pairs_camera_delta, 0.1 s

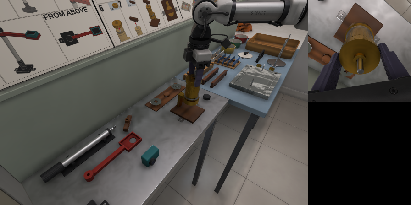R 149 -90 626, 2 78 63, 15 62 -77, 59. Camera 501, -2 -77 -63

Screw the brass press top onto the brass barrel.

position x=-1 y=+0 z=+1 rotation rx=+0.1 ry=-0.2 rz=-0.1 grip=+14
